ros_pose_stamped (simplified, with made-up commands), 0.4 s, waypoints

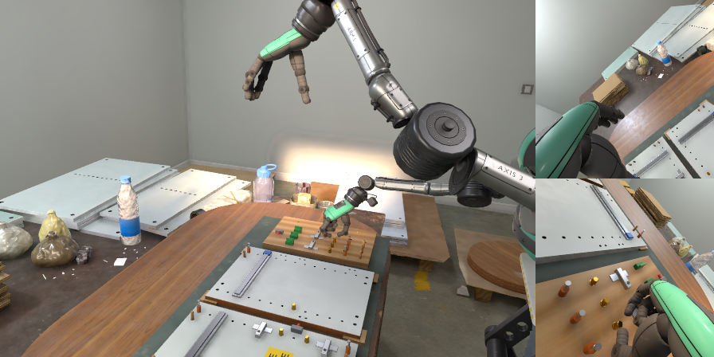R 582 -325 224, 1 0 -100, 81 58 0, 9, tips 17 30 106, 18 64 108, 6 43 74, -10 40 66, -21 39 59. L 598 142 768, 0 0 -100, -100 0 0, 96, tips 15 12 123, 21 -106 124, 4 -106 125, -13 -107 122, -28 -104 102. Base. Camera 247 919 884, 41 -85 -33, -90 -44 2
right_pose: {position: {x: 0.5822, y: -0.3251, z: 0.2242}, orientation: {x: 0.456, y: 0.890, z: 0.000, w: 0.004}}
right_gripper: {position: 0.0089}
right_thumb: {thumb_x: 0.0174, thumb_y: 0.0296, thumb_z: 0.1063}
right_index: {index_x: 0.0178, index_y: 0.0641, index_z: 0.1081}
right_middle: {middle_x: 0.0063, middle_y: 0.0431, middle_z: 0.0742}
right_ring: {ring_x: -0.0097, ring_y: 0.0396, ring_z: 0.0661}
right_little: {little_x: -0.0212, little_y: 0.0389, little_z: 0.0592}
left_pose: {position: {x: 0.5976, y: 0.1424, z: 0.7676}, orientation: {x: 0.708, y: -0.707, z: -0.001, w: 0.001}}
left_gripper: {position: 0.0960}
left_thumb: {thumb_x: 0.0151, thumb_y: 0.0120, thumb_z: 0.1231}
left_index: {index_x: 0.0211, index_y: -0.1057, index_z: 0.1242}
left_middle: {middle_x: 0.0040, middle_y: -0.1062, middle_z: 0.1253}
left_ring: {ring_x: -0.0125, ring_y: -0.1069, ring_z: 0.1215}
left_little: {little_x: -0.0281, little_y: -0.1044, little_z: 0.1022}
base: {forward: 0.0000, left: 0.0000, turn_left: 0.000}

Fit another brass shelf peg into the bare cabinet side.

right_pose: {position: {x: 0.5806, y: -0.3242, z: 0.2114}, orientation: {x: 0.458, y: 0.889, z: 0.002, w: 0.002}}
right_gripper: {position: 0.0091}
right_thumb: {thumb_x: 0.0174, thumb_y: 0.0302, thumb_z: 0.1058}
right_middle: {middle_x: 0.0063, middle_y: 0.0433, middle_z: 0.0737}
right_ring: {ring_x: -0.0097, ring_y: 0.0397, ring_z: 0.0657}
right_little: {little_x: -0.0210, little_y: 0.0389, little_z: 0.0592}
left_pose: {position: {x: 0.5975, y: 0.1425, z: 0.7676}, orientation: {x: 0.708, y: -0.707, z: -0.001, w: 0.001}}
base: {forward: 0.0001, left: 0.0000, turn_left: 0.000}
